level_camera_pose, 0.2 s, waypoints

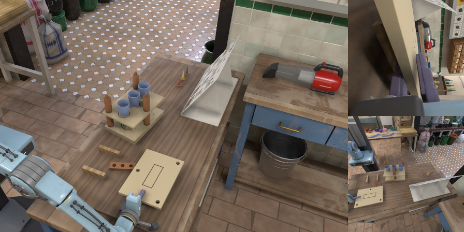R -77 997 638, 37 11 92, 4 -99 11, 14. Base. Camera 1049, 3 68 73, 100 -4 0
R481749410537511592504401511014 B500500500

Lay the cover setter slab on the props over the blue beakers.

R481748410537508592503400507014
